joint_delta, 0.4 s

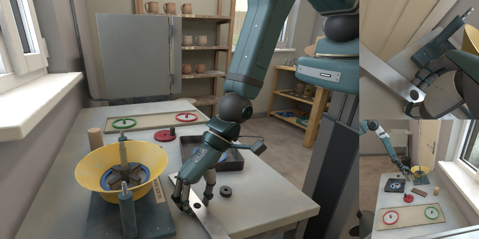R joints -34 62 99 -18 8, 534 342 854, -4 8 -100, 89 46 0, 29, tips 15 25 125, 24 68 125, 7 68 125. Torso joints 774. Camera 564 688 1198, 2 -93 -36, -100 -2 -1

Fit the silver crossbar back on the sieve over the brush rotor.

R500501499501501482t502525492i498489497m499489496
